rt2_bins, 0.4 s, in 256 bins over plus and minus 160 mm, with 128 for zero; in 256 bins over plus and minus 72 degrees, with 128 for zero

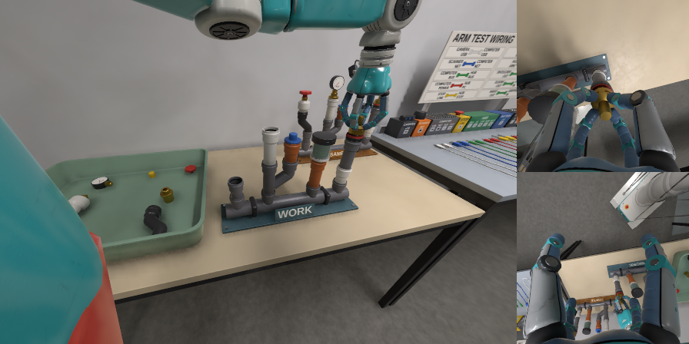R 486 -99 461, 0 0 -100, 0 100 0, 126, tips 0 -73 123, 72 0 123, 0 72 123, -72 0 123. L 626 168 259, 11 -3 -99, 99 -4 11, 21, tips 0 17 121, 19 0 122, 0 -17 120, -18 0 121. Base. Head 43 33. Camera 140 61 395, 61 57 -55, 68 -73 0

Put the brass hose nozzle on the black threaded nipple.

0 128 128 128 128 128 128 0 128 128 128 128 128 128 128 128 128 128 128 128 128 128 128 130 128 108 244 128 128 128 128 128 128 128 128 128 128 128 128 128 128 128 128 128
